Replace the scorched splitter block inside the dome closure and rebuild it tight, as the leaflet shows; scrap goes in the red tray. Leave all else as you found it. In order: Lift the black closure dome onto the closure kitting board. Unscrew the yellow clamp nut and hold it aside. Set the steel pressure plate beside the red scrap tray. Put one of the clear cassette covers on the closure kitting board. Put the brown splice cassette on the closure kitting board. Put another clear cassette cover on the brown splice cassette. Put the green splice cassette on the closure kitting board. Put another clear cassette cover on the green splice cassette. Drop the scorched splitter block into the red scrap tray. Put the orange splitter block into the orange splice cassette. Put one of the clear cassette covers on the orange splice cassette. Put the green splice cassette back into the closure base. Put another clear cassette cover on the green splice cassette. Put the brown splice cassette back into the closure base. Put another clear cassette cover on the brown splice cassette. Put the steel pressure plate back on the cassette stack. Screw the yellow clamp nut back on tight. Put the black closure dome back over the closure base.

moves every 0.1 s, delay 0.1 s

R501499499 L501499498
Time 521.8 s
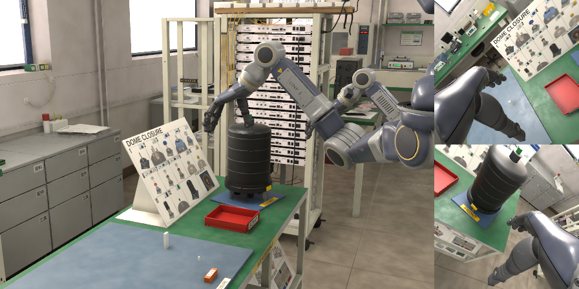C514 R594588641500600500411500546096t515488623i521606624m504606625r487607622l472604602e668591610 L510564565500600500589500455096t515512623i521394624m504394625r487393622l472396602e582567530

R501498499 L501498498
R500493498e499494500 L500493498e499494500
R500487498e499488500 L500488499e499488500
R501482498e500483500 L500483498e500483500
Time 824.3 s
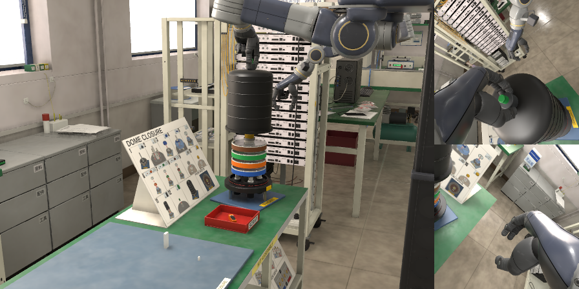C514 R568574706500600500405500531040t514519624i524574626m507575626r490540566l478539560e666498684 L531530649500600500467500406024t516472624i524434625m506434625r490457556l478458551e511484548

L501534498500501500500
L501542498
L501546498
L501544498e498528502
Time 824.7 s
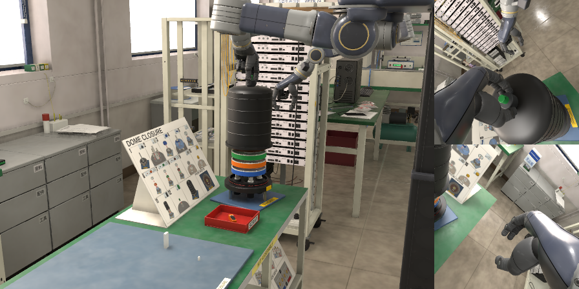C514 R568574706500600500405500531040t514519624i524574626m507575626r490540566l478539560e666498684 L530547649500600500466500406024t515472624i524434625m506434625r490457556l478458551e509493548

L501540498
L501534498
L501528498
L501520498
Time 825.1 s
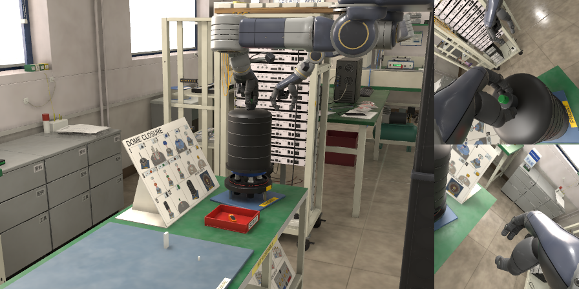C514 R568574706500600500405500531040t514519624i524574626m507575626r490540566l478539560e666498684 L530565649500600500466500406024t515472624i524434625m506434625r490457556l478458551e509503549

L501513498
L501506498
hold
hold
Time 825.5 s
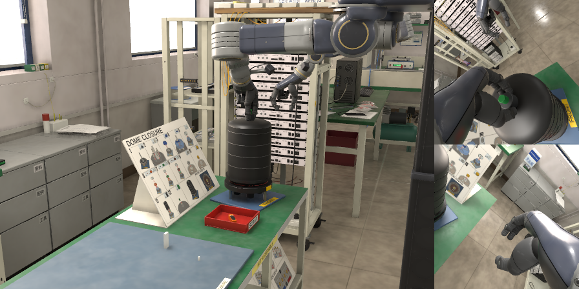C514 R568574706500600500405500531040t514519624i524574626m507575626r490540566l478539560e666498684 L531571649500600500466500406024t515472624i524434625m506434625r490457556l478458551e509505549

hold
L500499499500503500500
L500501499501508500500
L501501498501512500500
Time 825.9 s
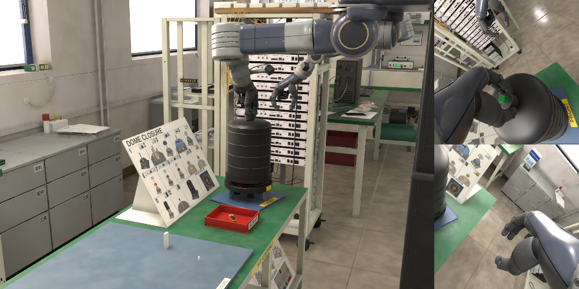C514 R568574706500600500405500531040t514519624i524574626m507575626r490540566l478539560e666498684 L530571649500600500462500407024t515472624i524434625m506434625r490457556l478458551e510507549

L501500498500514500500
L501500498500516500500
L502500498500516500500
L501500499500515500500
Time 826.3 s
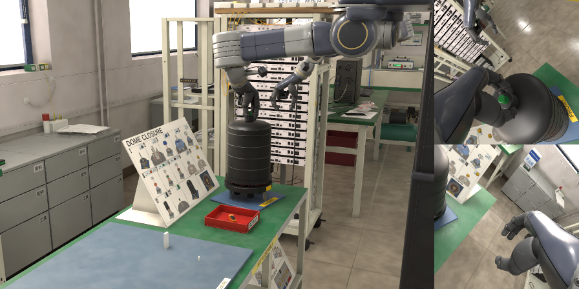C514 R568574706500600500405500531040t514519624i524574626m507575626r490540566l478539560e666498684 L530573649501600500443501418024t515472624i524434625m506434625r490457556l478458551e511512553

L501500499500514500500
L501501498500511500500
L501503498500509500500
L501503498
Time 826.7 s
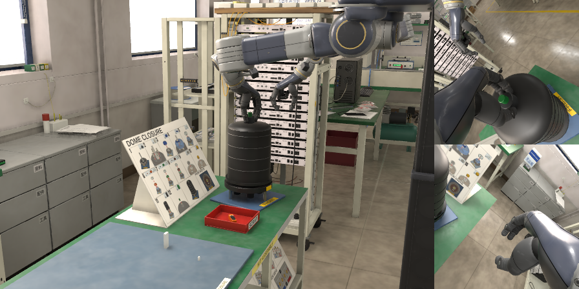C514 R568574706500600500405500531040t514519624i524574626m507575626r490540566l478539560e666498684 L530574649501600500428501431024t515472624i524434625m506434625r490457556l478458551e514514557

L501503498
L500503498500500501500
L501505498
L501507499
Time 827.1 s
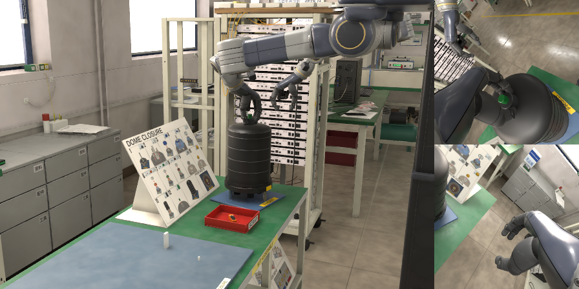C514 R568573706500600500405500531040t514519624i524574626m507575626r490540566l478539560e666498684 L530575649500600500426501433024t515473624i524434625m506434625r490457556l478458551e514514557

L500510499
L500512498
L500514498
L500516497
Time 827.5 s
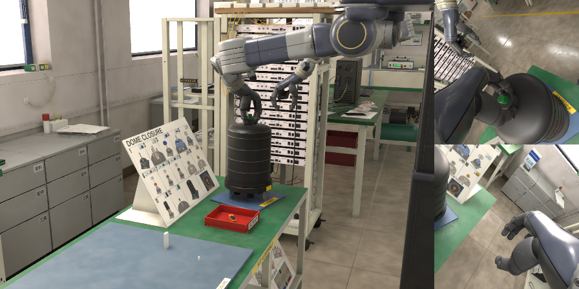C514 R569573706500600500405500531040t514519624i524574626m507575626r490540566l478539560e666498684 L530576649500600501426500433024t515473624i524435625m506435625r490457556l478458551e514515558

L500518498
hold
L499499500500500500500
L500499499
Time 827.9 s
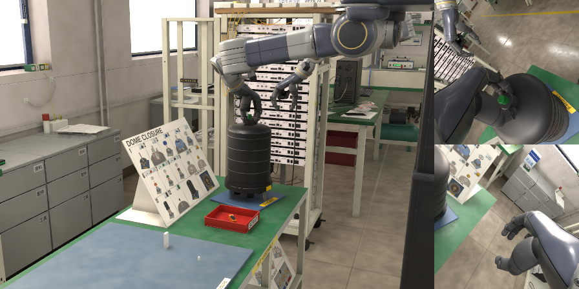C514 R569573706500600500405500531040t514519624i524574626m507575626r490540566l478539560e666498685 L531576649500600500426500433024t515473624i524435625m506435625r490457556l478458551e514514558

hold
hold
hold
hold
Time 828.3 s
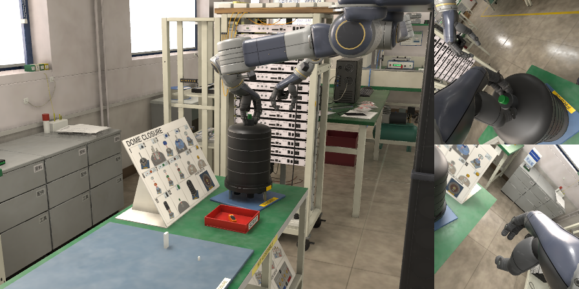C514 R568574706500600500405500531040t514519624i524574626m507575626r490540566l478539560e666498684 L530575649500600501426500433024t515473624i524435625m507435625r490457556l478458551e514514557

L501498499
R500500499
hold
hold
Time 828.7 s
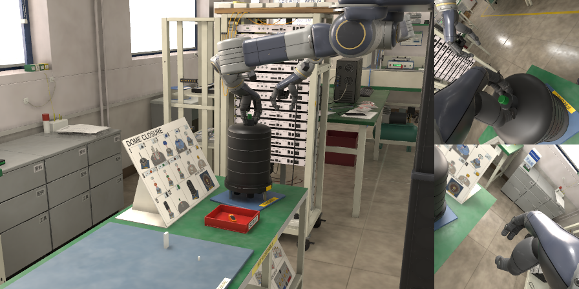C514 R568574706500600500405500531040t514519624i524574626m507575626r490540566l478539560e666498684 L530575649500600500426500433024t515473624i524435625m507435625r490457556l478458551e514514557

L501498498
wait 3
Lm499511496
L501500498t501488497i499506499m500505498
L501501499t500501500i500499500m501500500
L500501499t500502500i500498500m500498500
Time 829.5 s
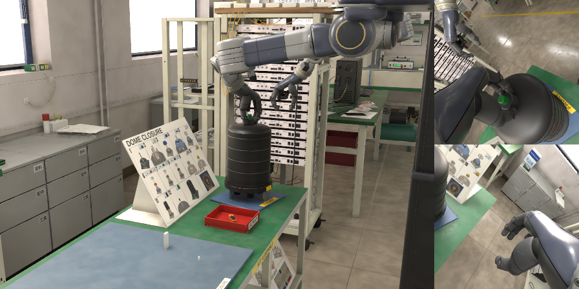C514 R568574706500600500405500531040t514519624i524574626m507575626r490540566l478539560e666498684 L531575649500600501426501433026t515475624i524434625m507434625r490457556l478458551e514514557

L500501498499500500500t500502500i500497500m500497500
Lt500503500i500496500m500496500
Lt500508500i500491500m500491500r500502502l500501502
Lt500515500i500481500m500481500r500501504l501503503
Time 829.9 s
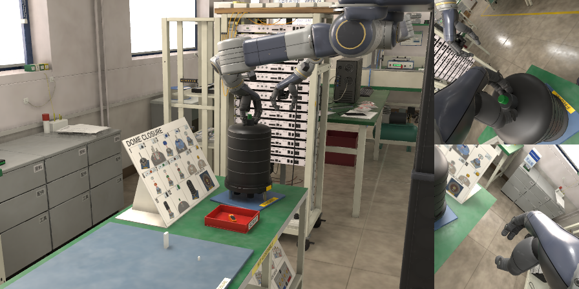C514 R568574706500600500405500531040t514519624i524574626m507575626r490540566l478539560e666498684 L530576649500600500426500433035t515479624i524429625m507429625r490457556l478459551e514514557

Lt500521500i500471499m500471499r500503504l501502505
Lt500517500i500481499m499472497r500501505l500501503
Li500494500m500489499l500500502
Lm500502501r500500504l500500502
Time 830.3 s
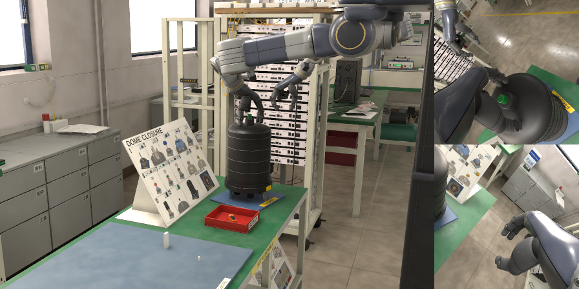C514 R568574706500600500405500531040t514519624i524574626m507575626r490540566l478539560e666498684 L530576649500600500426500433084t515500624i524404625m506398623r490459562l478461556e514514557

Lm500507502r500500502
L501495499r500500502l500500502
L501489499r500500502
L501480498l501500502
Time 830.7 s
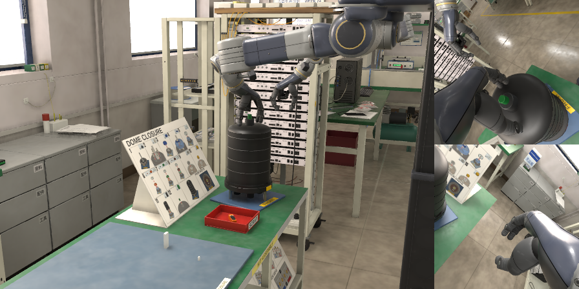C514 R568574706500600500405500531040t514519624i524574626m507575626r490540566l478539560e666498684 L530574649500600500426500433081t515501624i524406626m506405625r490460565l478461558e514513557

L500471498
L500464496
L501460492
L503466480
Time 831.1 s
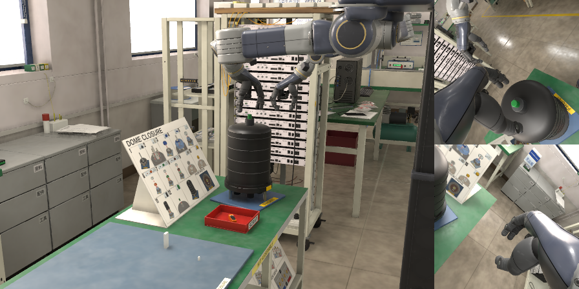C514 R568574706500600500405500531040t514519624i524574626m507575626r490540566l478539560e666498684 L530559648500600500426500433081t515501624i524406626m506405625r490460566l479461560e512505555

L505478465
L506487456
L506491453
L507492453
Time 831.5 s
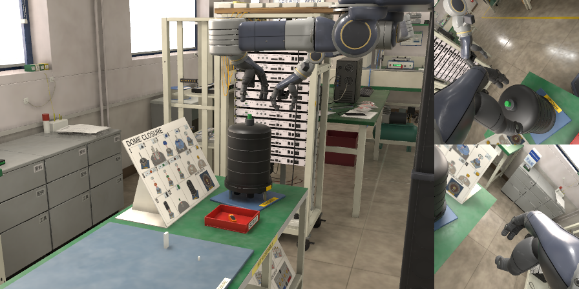C514 R568574706500600500405500531040t514519624i524574626m507575626r490540566l478539560e666498684 L532552631500600500426500433081t515501624i524406626m506405625r490460566l479461560e507501538

L507492454
L507492454
L507492454
L506493458
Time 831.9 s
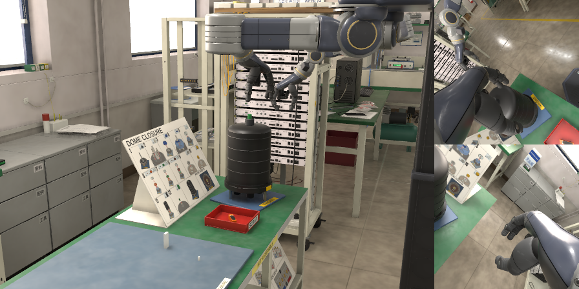C514 R568574706500600500405500531040t514519624i524574626m507575626r490540566l478539560e666498684 L535548610500600500426500432081t515501624i524406626m506405625r490460566l479461560e506499518

L505494464e505503468
L503496476e504504479
L502498490e501501493
L501499498
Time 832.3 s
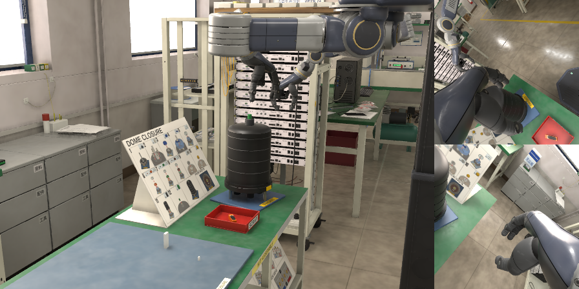C514 R568573706500600500405500531040t514519624i524574626m507575626r490540566l478539560e666498684 L536546600500600500426500433081t515501624i524406626m506405625r490460566l479461560e508500508

hold
hold
hold
hold
